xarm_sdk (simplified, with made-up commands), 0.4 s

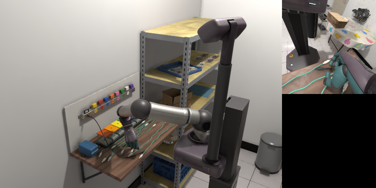R 423 80 908, -14 -28 -95, -69 71 -10, 11, tips 18 29 106, 18 65 108, 6 44 74, -10 40 66, -21 39 60. Base. Camera -328 1153 1854, 51 -76 -41, -83 -56 0
arm.set_servo_cartesian([423.0, 80.4, 907.6, -173.9, -17.2, -137.7])
arm.set_gripper_position(95)
arm.move_thumb(17.7, 28.6, 106.4)
arm.move_index(18.0, 65.1, 107.7)
arm.move_middle(6.4, 43.7, 74.2)
arm.move_ring(-9.8, 40.1, 65.9)
arm.move_little(-21.0, 38.8, 59.9)
base.move(0.0, 0.0, 0.0)

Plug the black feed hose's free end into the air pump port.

arm.set_servo_cartesian([422.9, 81.0, 889.6, -179.8, -27.8, -115.8])
arm.move_thumb(17.7, 28.4, 106.4)
arm.move_index(18.0, 65.2, 107.6)
arm.move_middle(6.4, 43.7, 74.3)
arm.move_ring(-9.9, 40.1, 65.9)
arm.move_little(-21.1, 39.2, 59.6)
base.move(-0.1, 0.0, 0.0)
